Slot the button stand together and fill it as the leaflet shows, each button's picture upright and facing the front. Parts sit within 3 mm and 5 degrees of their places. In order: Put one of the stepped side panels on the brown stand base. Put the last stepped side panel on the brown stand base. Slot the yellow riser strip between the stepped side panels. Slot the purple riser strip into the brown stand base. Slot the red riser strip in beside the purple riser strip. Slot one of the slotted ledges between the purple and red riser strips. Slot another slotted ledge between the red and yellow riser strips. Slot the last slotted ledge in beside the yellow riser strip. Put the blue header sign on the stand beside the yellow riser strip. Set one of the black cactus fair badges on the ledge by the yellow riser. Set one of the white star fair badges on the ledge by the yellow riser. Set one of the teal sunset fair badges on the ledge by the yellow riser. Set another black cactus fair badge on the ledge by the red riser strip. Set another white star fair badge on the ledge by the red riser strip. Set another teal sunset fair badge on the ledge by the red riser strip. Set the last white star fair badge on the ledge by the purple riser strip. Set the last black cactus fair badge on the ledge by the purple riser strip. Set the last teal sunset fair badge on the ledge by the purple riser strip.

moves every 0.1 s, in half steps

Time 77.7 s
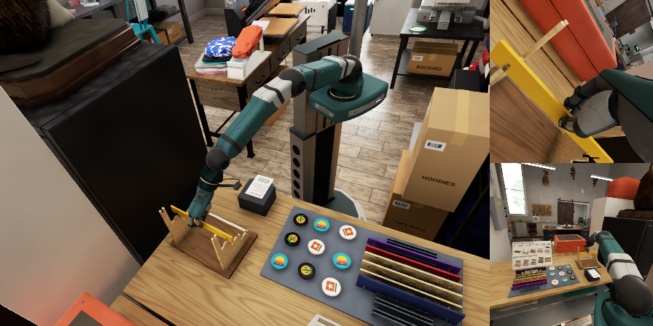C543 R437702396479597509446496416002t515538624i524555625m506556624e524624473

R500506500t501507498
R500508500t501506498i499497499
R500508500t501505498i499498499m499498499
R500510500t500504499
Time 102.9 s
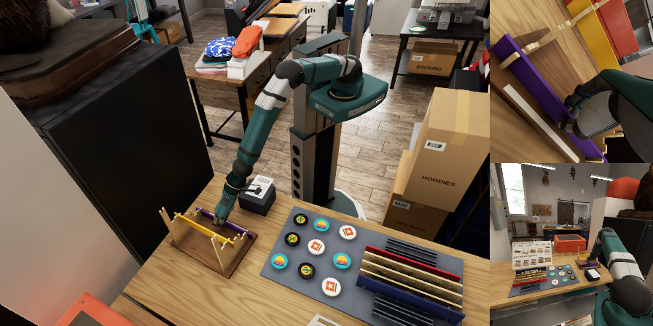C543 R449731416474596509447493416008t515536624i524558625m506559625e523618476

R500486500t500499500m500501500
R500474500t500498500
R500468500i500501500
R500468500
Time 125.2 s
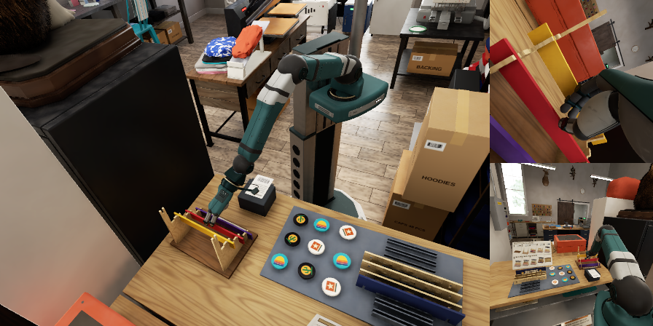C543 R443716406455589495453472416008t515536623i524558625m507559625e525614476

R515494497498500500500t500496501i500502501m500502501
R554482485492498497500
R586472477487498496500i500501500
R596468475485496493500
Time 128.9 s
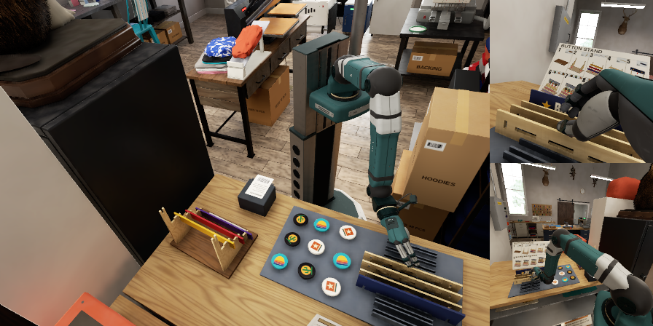C543 R600721359536568436459450424013t515533624i524561626m507561626e589619447

hold
hold
R498512498
R499526496
R498528498
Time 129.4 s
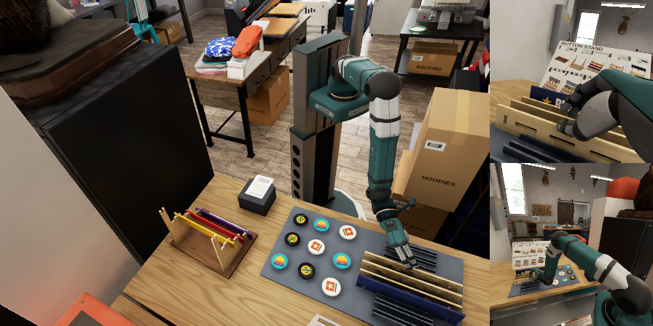C543 R600724359536568436459450424013t515533624i524561626m507561626e589622446

R498522498
R500518502
R500518502
R500518500
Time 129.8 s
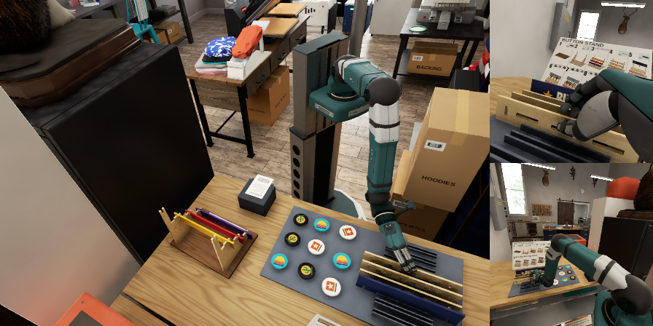C543 R600729359536568436459450424013t515533624i524561626m507561626e589626445

R500518500
R500510500
hold
hold
Rt500505500i500495500m500495500
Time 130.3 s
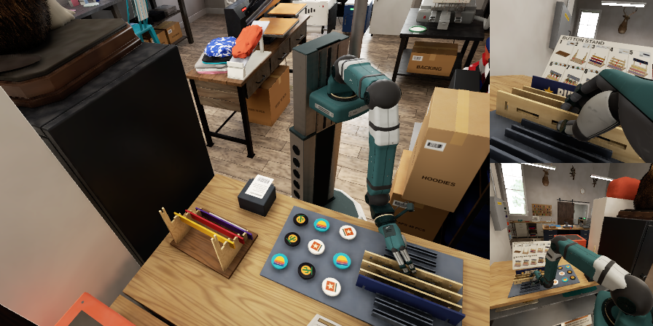C543 R600730359536568436459450424013t515533624i524561626m507561626e589628444

Rt501508498i499496499m500496498
Rt500504500i500496500m500496500
Rt501508497i499495498m499497498
Rt501514495i499492497m499494498
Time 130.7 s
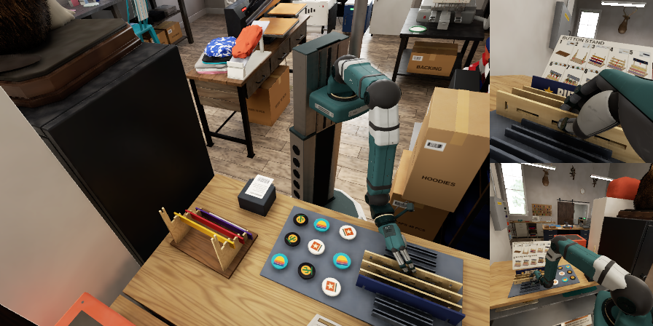C543 R600730359536568436459450424005t515537624i524558626m506556624e589628444

Rt502519493i498490496m499493496
R500498500t501516494
R500490500t501517494
R500482498t501516494m500496498
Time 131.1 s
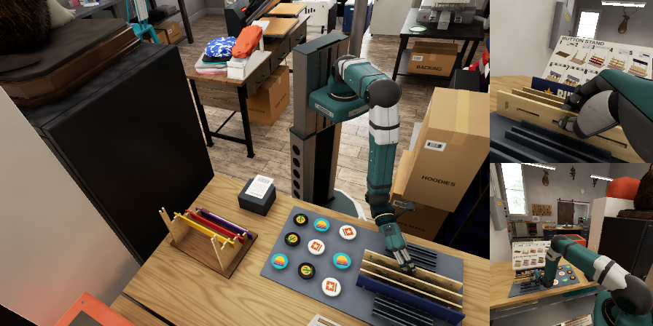C543 R600729359536568436459450424002t515538624i524557625m506554623e589627445

R500480498t501515495
R495478503500500502500t501514495m500497499
R474468530505502505500m500495498
R451458556509506508500t502513495i499494498m500495498
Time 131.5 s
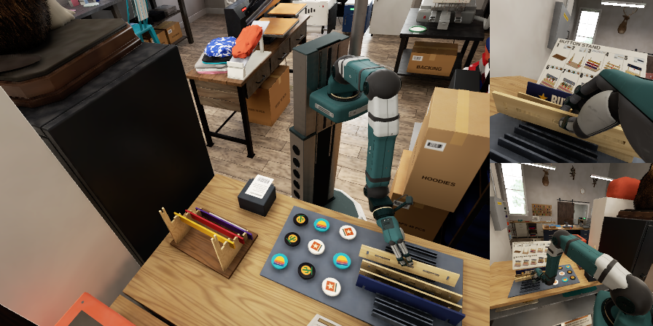C543 R596723363533570437459450423001t514539624i524555625m506555624e587620446

R441454566510508510500t502511496i499495498
R441454568510508510500m500496498
R443454569512508510500t501510497i499496499
R441456568513508508500
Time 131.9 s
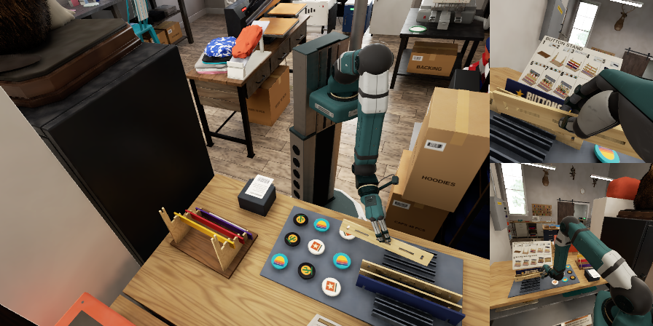C543 R583713378524577441458454422002t515538624i524556625m507555624e581604454

R437458566513510508500t501509497
R432462563513510508500m499497499
R422470557515512509500t501508497i499497499
R414480549517514509500t501507498m500498499
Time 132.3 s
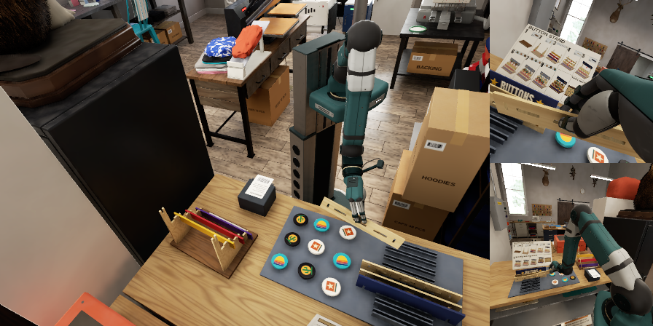C543 R567706392514584448454459421002t515538624i524556625m506555624e575590464

R407488540517514509500t501506498
R404492535517516509500
R402496535517516507500t501507498i500497499m500497499
R402496535517516507500
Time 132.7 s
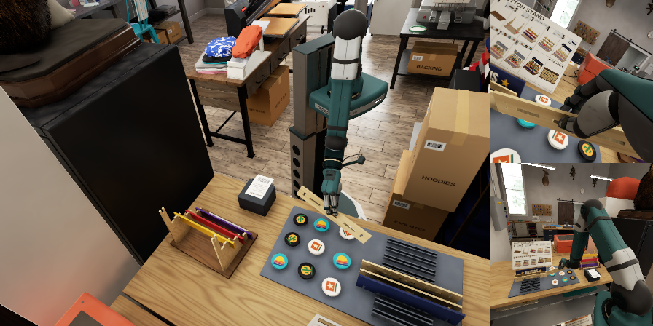C543 R546705400504590457447466422003t515538624i524556625m507555624e567585472

R400494535517514507500
R402494535517514505500
R402494535518514503500
R400496535518514503500
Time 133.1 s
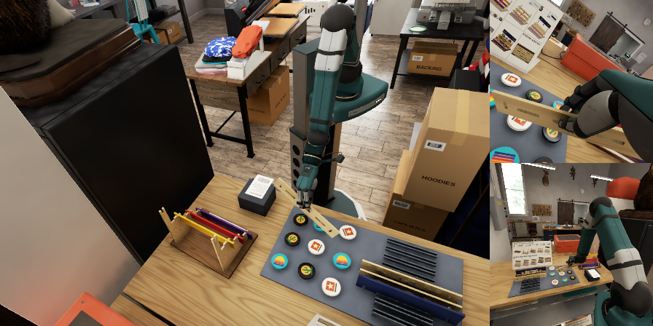C543 R525704407497595470440474424003t515538624i524556625m507555624e560582478

R398496534516514503500t501506498i499498499
R400494535516514501500
R402494537518512501500
R400496536518510501500
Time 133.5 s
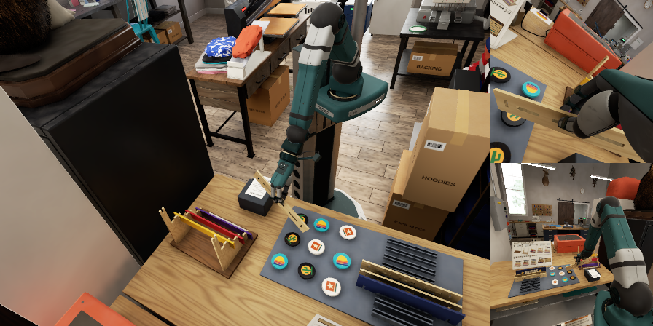C543 R504703415494598482433483427003t515538624i523556625m507555624e553581484

R400496536516510499500t501508498m499496499
R400496536514510499500i500497499m499496498
R400494536514510499500
R402496537515508497500
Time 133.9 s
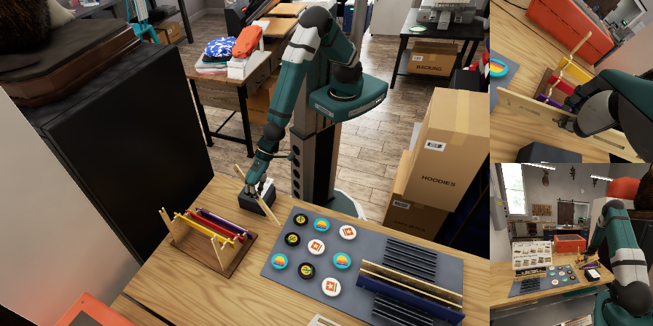C543 R483702423495600494428493431002t515538624i524556625m506554624e545583487

R404502535515506497500t500507498i500498500m500497499
R413514531513506496500t500506498m500498499
R443530520509504498500t500505498
R478540510t500504498i499499499m500498499
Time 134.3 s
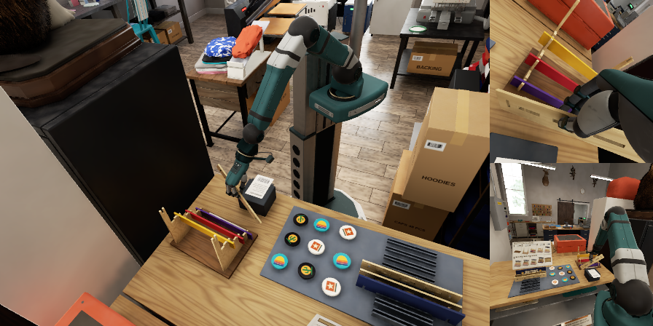C543 R468707428498600503425501434003t515537624i524556626m506555624e536589487

R495538505t500503499m500499500
R500530502
R493522505503496505500t500507498i500497499m500497499
R485516505505490507500t500510497i500496499m500495498
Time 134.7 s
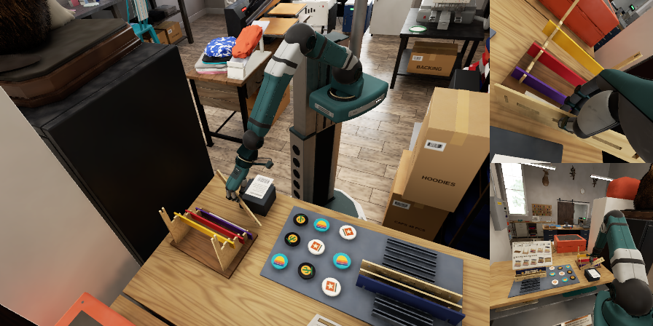C543 R467713429496600504427500432003t515538624i524556625m506555624e533594486

R482516507507490507500t500509497
R484516507507490507500
R483516505507490507500t500507498i499498500m499496498
R483518503507490507500t500506498
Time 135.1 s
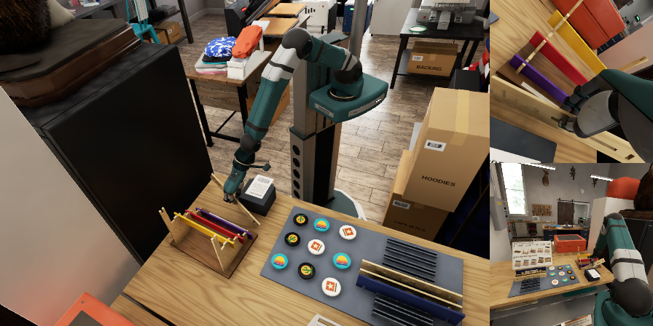C543 R463717431490599509433500426002t515538624i524556625m506555625e530597485

R483518503507488507500t500505499m499497498
R484518501506488509500t500504499i500499499
R484520501506490509500t500503499m500498499
R484520501505490507500t500503499m500499499
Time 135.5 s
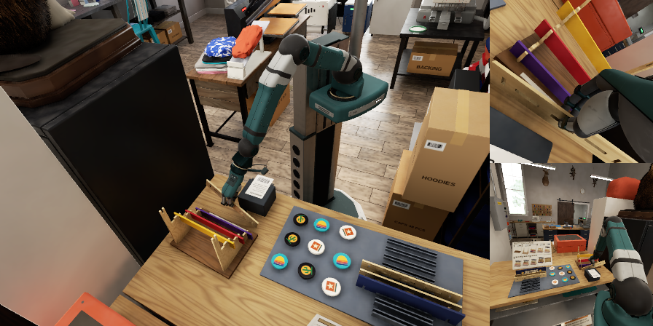C543 R459721431483598513439500420003t515537624i524556625m506555624e528601484

R484520499505490507500i500499500
R486520497504490509500t500505499m500497499
R487522496506488509500t501506498i499497499m500496498
R487522496506488509500i499497499
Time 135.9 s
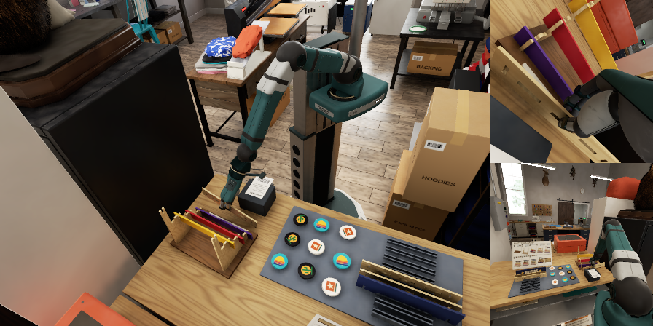C543 R455726430476596515446500416003t515538624i524556625m506555624e525606482

R487522494504490509500
R489522494504490509500t500505499i500499500
R493518495505492507500t500506498m500496498
R495514495503494505500i500498499
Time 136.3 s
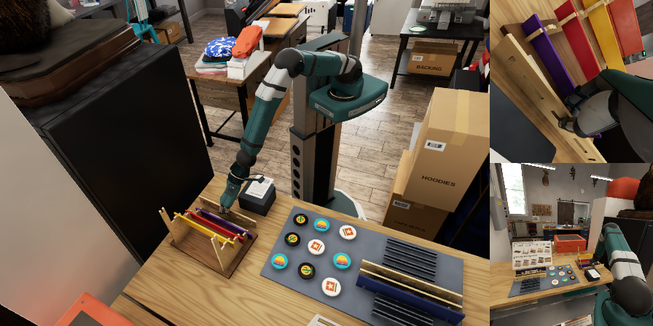C543 R453730429470594516452500412003t515538624i524556625m506555624e523611481

R496512497501494504500
R494510497501496504500t500504499i499498500
R496506497t500505499i499498500
R500502500500498502500t500506498m500495498
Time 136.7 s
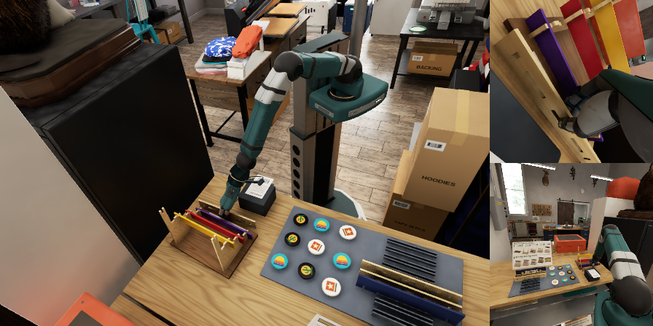C543 R452732428467593516455500411003t515538624i524556626m506555624e523613480

hold
R500500500500500500500t500505499m500497499
Rt500503499i500499499m499498499
Rm499499499
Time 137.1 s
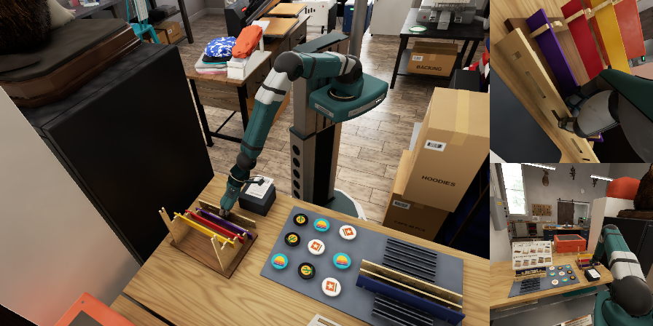C543 R452732428467593516455500411003t515537624i524556625m506555624e523613480

Rt500502500m500499500
Ri500499500
R502500502t500506499i500498500m500497499
Rt500505499
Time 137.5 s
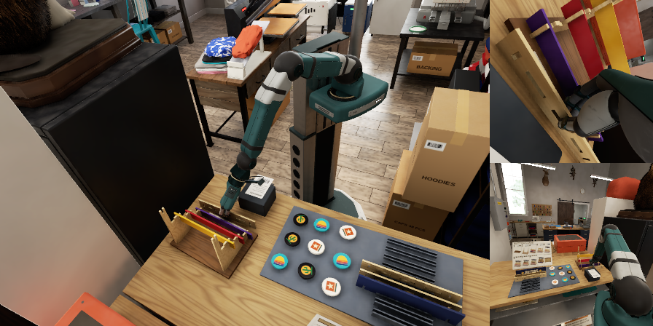C543 R452732428467593516455500411003t515538625i524556626m506555625e523613480

Rt500504499
Rt500503499m500498499
Rt500502499m500499500
hold
Rt500501500i500499500
Rt500501500i500501500m500500499
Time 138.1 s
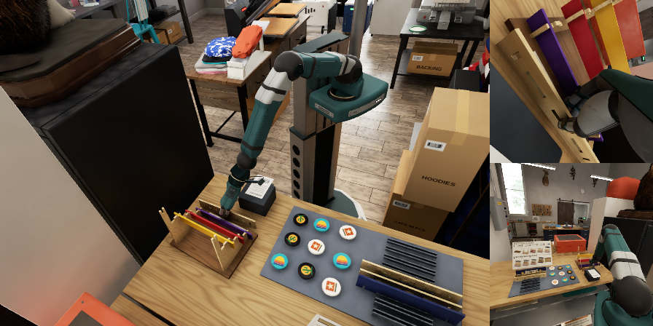C543 R452732428467593516455500411004t515537625i524556626m506555625e523613480

Rt500498500i500502500m500502500
Rt500496500i500505500m500505500
hold
Rm500502500
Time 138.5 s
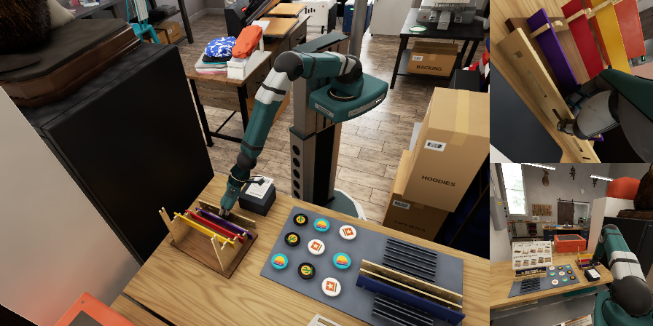C543 R452732429467593516455500411012t514533625i524560626m506559625e523613480

Rm500501501
Rt501500500
Rm500501500
Ri499499500
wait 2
Rt500505499i500497499m500499500
Rt501515496i499493498m500494498
Rt500505499i500497499m500499500
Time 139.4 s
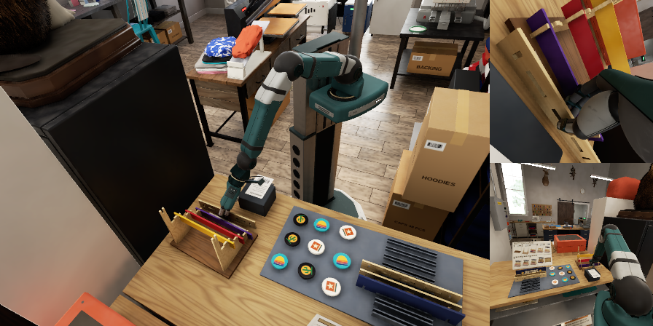C543 R452732428467593516455500411006t515537624i523558625m506559625e523613480

Rt501513496i499494498m500495498
Rt502519492i498489496m499491496
Rt502520491
R500492500t502518492i498489496m499490496
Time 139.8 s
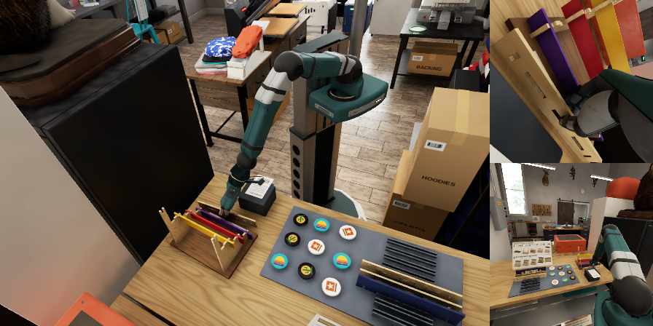C543 R452732429467593516455500411001t515541623i523556625m506557624e523613480

R500480500t502516493m499491496
R500456498498500502500t502515494i498490496m500492496
R499428494493502505500t502514495i499491497m500493497
R498424487486504508500t502513495i499492497m500494497
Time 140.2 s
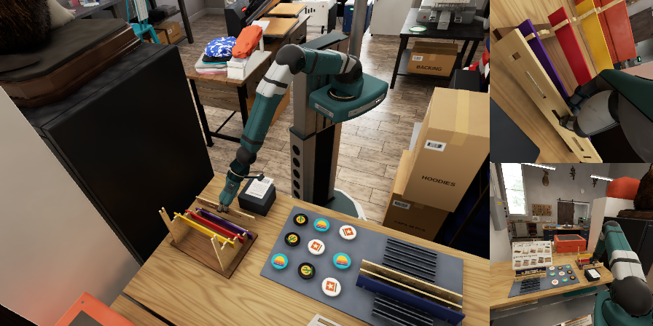C543 R452723428465593514454497411001t515540623i523556625m507556624e525606482

R497438481479506512500t502512495
R496460477475506516500t501511496i499494498m499495498
R494482477472506517500t501510496m499496498
R494498477472506517500
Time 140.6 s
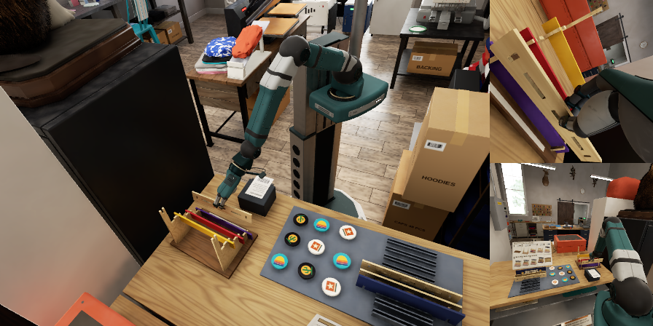C543 R451713422456590500452476416001t515540623i524556625m506557624e528602482

R495508475472504517500
R496516475470504517500
R496516475471504515500
R496514477475502514500t502511496m500495498
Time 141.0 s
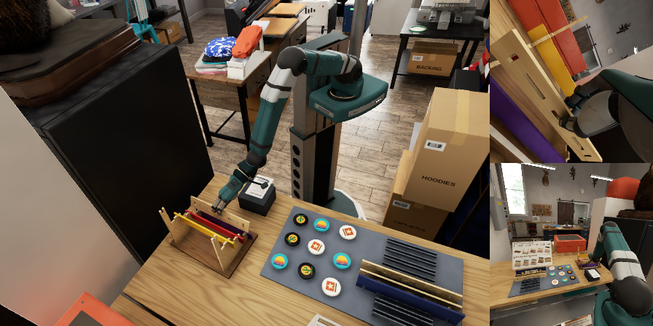C543 R449715416445582483453453425002t515540623i524555625m506557624e525610479

R497510483480502511500t502512496
R498506489486500508500i498493498
hold
Rt501511496
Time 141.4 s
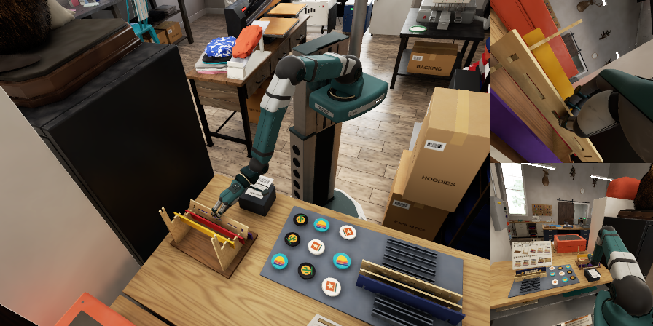C543 R448717413440576475456443431001t515540623i524555625m506557624e524615477

hold
Rt501509497i499494497m500496498
R502504500496500501500t501508498i499495498
R502510502491502504500m500497499
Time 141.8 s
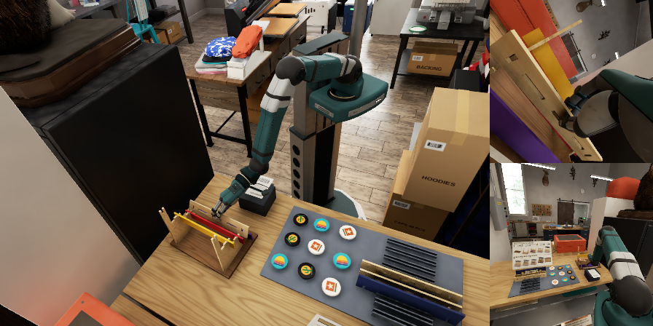C543 R448717413440576474456442432002t515539624i524555625m506557624e524616477

R502514502487502506500
R502514502487502506500i499496498
R502510502489502504500t501507497
Rt501505498i499497499m500498499
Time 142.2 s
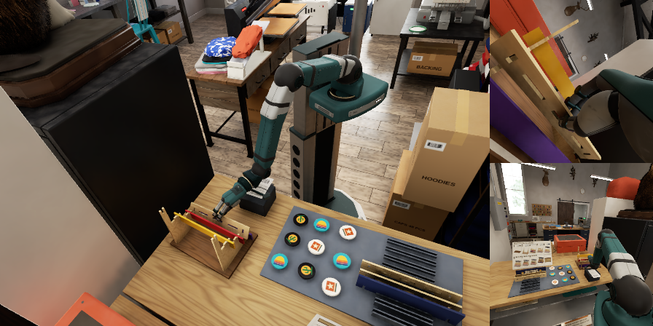C543 R449720414437571469457434438002t515539624i523556625m507557625e522621476

R500500500498500502500
Rt502507498i499496499m500497498
Rt502509497i499495498m499496498
R500500500502500500500i499494498
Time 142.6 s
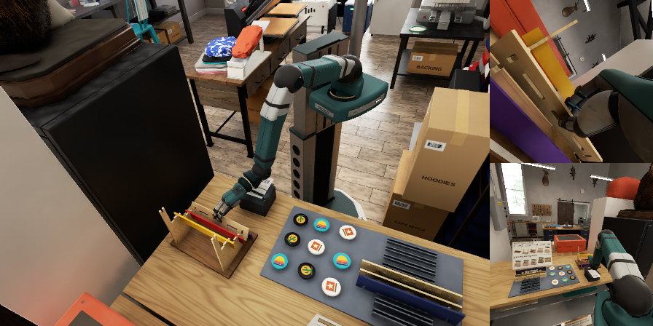C543 R449720414436570468458433439002t516539624i523556625m507557624e522622476

R498500500506500501500
R498498500506498501500t501510497m500496498
hold
hold
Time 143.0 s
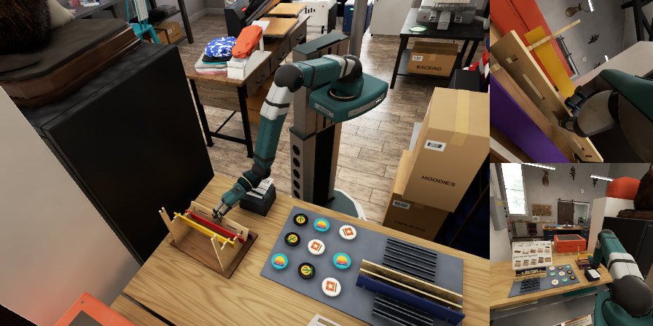C543 R448720414436571470458435436002t515539624i523556625m506557624e522621476

R500500500500500500500t501509497
Rt501508497
R500500500500500498500t501507498i500495498m500497499
R500498500501500496500
R500498500501500496500
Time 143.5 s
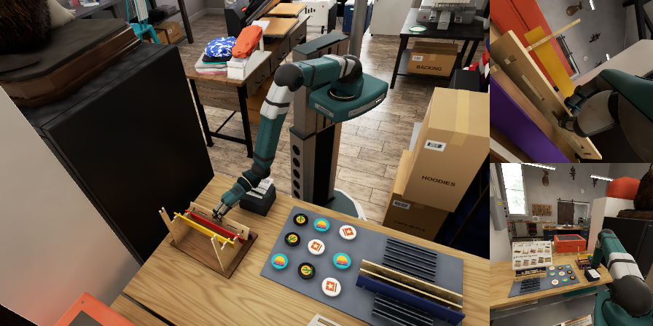C543 R448720414437572470457436436002t515539624i524555625m507557625e522621476

R500500500501500496500i499496499
R500500500t501507498i499497499
Rt501506498m499497499
Rt501505498m499498499
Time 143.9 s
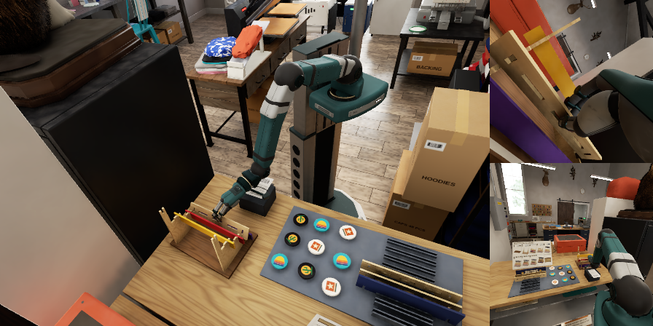C543 R448720414438573471456437436002t515539624i524555625m506557625e522620476

Rt501504499i499497499
R502498502498500502500m500498499
R502500502t501506498
R500502502498500500500t501507498i499496499
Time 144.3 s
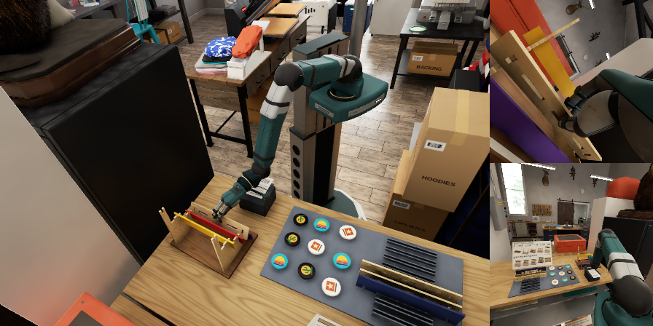C543 R448720414438572470456436437003t515539624i523556625m506557625e522620476

R500504500m500497499
R500506500
R500506498
R498502498t501505498m500498499
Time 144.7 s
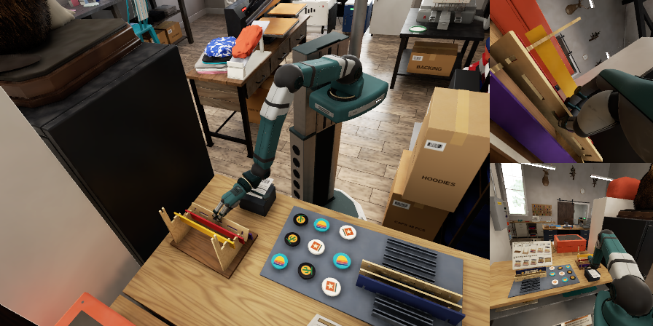C543 R448721414438572470456436437002t515539624i523555625m506557625e522622476

R497500495t501505499i500497499
R497500495t501504499m500499499
R497500495
R498500498t501504499
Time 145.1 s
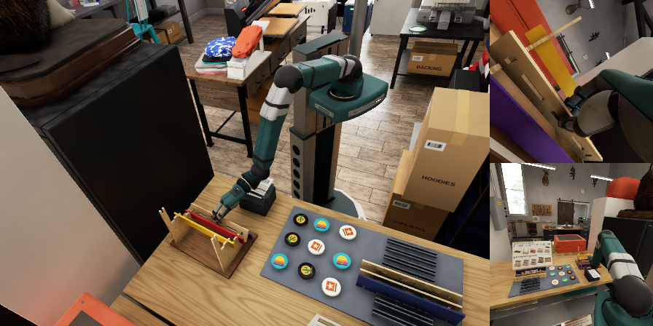C543 R448721413438572469456436437003t515538624i524555625m506557624e522622476

Ri499498499m500499500
Rt501503499
hold
R498500498t500502500i500499500
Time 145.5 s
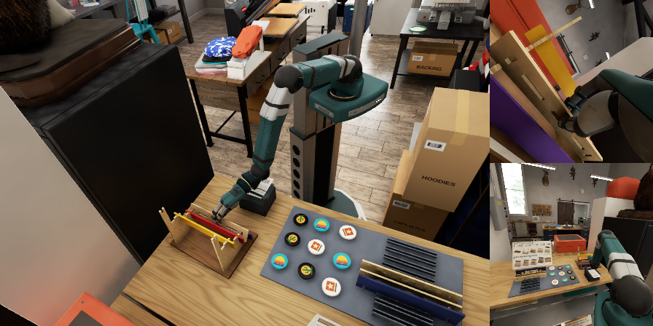C543 R448721413438572469456436437003t515538624i523555625m507557625e522622476

R497496495t500501500i501500500m500500499
R499494496t500498500i500502500m500502500
R500496500t500496500i500504500m500505500
R499498504497502495500t500494500i500506500m500506500
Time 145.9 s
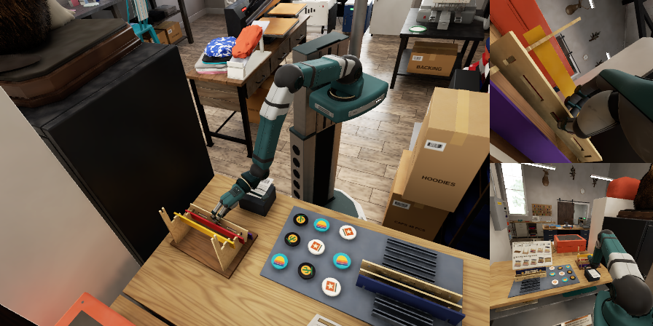C543 R447720412438573469456436437009t515535625i524558625m507560625e522622476

R501502506492504488500t500495500m500504500
R502504509488506486500m500501501
R501504508488506486500
R502502509490506486500m500499500
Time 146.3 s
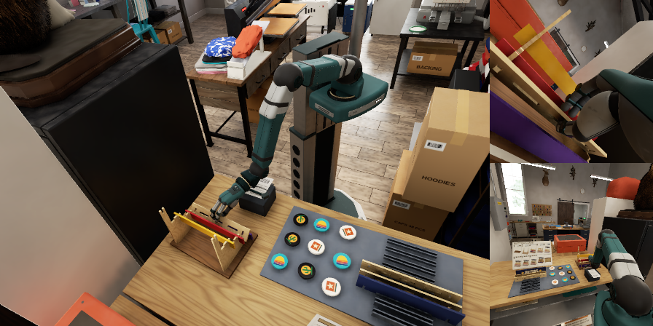C543 R448721414445576466447436444016t515531625i524562625m507563626e522621476

R504500509492504488500
R504502509492504490500
R502506509488506488500
R501510508487506483500
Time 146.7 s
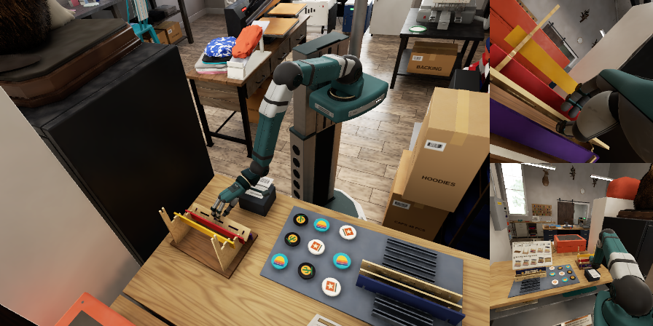C543 R449722416451578461439438452016t515531625i524562625m507562625e521620477

R501512508487508483500
R501512506490506486500
R499512504494504491500
R500512502
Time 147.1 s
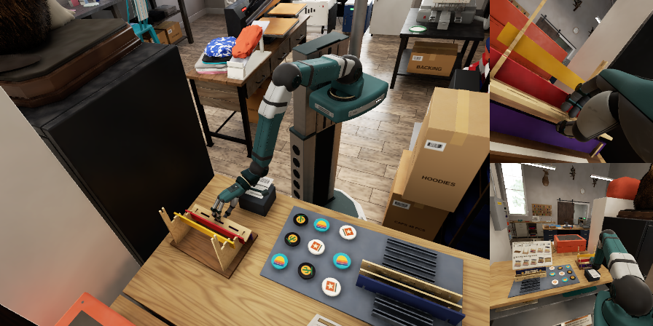C543 R449725416457580458431440458016t515531625i524562625m507562625e521621478

R501510504
R503506505
R503504507
R505502507t500501500
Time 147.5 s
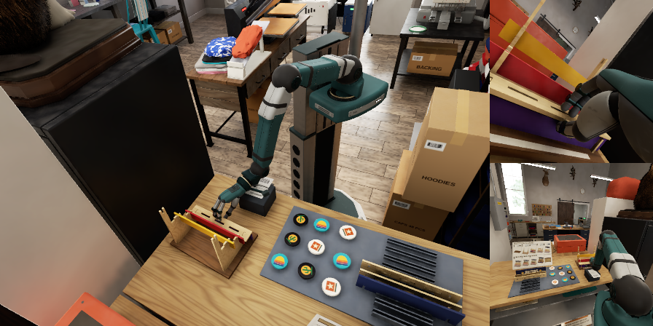C543 R450726418456580458431440459016t515531625i524562625m507562625e520622478

R505498507
R508494512500502500500
R511488518
R512480521
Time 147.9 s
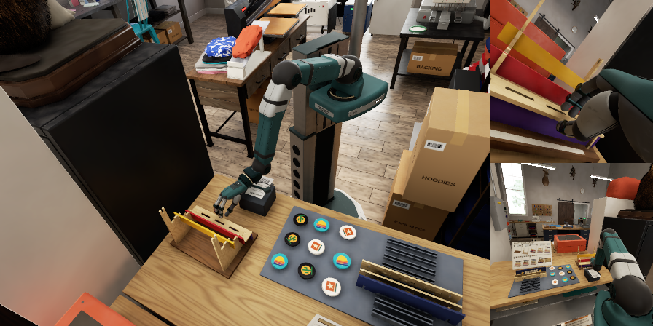C543 R452724421456579458431440459016t515532625i524562625m507562625e521620479

R514476521
R510480514
hold
R500498500
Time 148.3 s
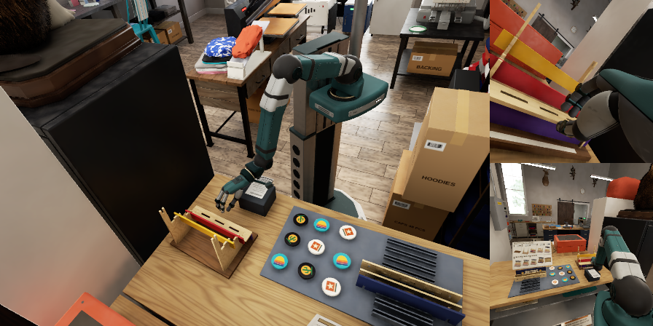C543 R453721423456580459431440459016t515532625i524562625m507562625e522615480

hold
hold
R537486485496496497500t500501500i500499500m500499500
R574474465495490495500
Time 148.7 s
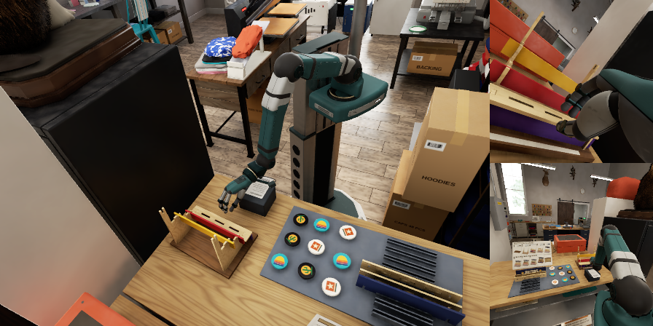C543 R459719421458579456431441459015t515532625i524562625m507562625e523614479

R587470457495488495500
R587470457495486495500
R585474457493486495500
R588478455493486495500
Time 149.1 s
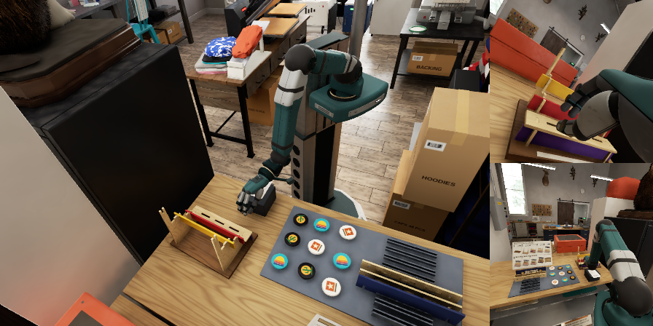C543 R478713411466579449433441454014t515533625i524561625m507561625e532606475

R590482453495484495500
R592490454495484495500
R592496454495484495500
R590500453495484493500
